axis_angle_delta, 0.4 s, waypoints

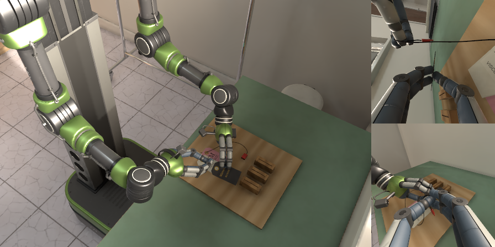R 514 -51 960, 61 72 -35, 76 -65 0, 0, tips 0 -4 145, 12 2 147, -12 1 147. L 551 10 901, 56 -81 -18, -11 14 -98, 0, tips 0 6 145, 12 -7 146, -12 -7 146. Base. Camera 786 -572 1865, -35 52 -78, 82 58 1

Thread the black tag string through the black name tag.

right position: 0.0 1.1 0.0; thumb: 0.0 1.3 -0.7; index: 0.0 -1.1 -0.6; middle: 0.0 -1.1 -0.6
left position: -1.3 -2.0 -0.6; rotation: 0.01 -0.50 -0.87 13.9; gripper: 0.1; thumb: 0.0 -1.1 -0.6; index: 0.0 1.0 -0.4; middle: 0.0 0.8 -0.4
base: 0.0 0.0 0.0
